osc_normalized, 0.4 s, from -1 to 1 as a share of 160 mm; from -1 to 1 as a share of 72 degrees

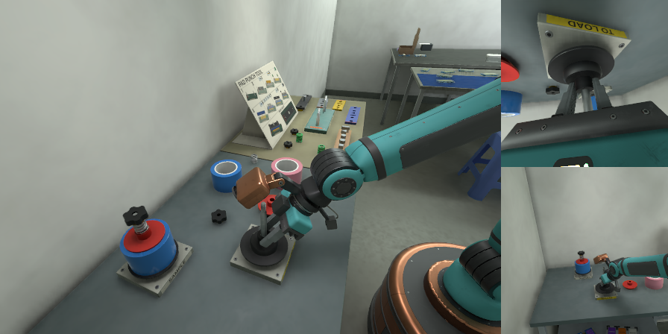R 636 415 71, 52 38 -77, -58 81 0, 31. Camera 448 736 527, 47 -68 -56, -84 -54 -5

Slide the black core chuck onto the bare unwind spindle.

[0.002, -0.004, -0.004, 0.000, 0.000, 0.000, 0.62]
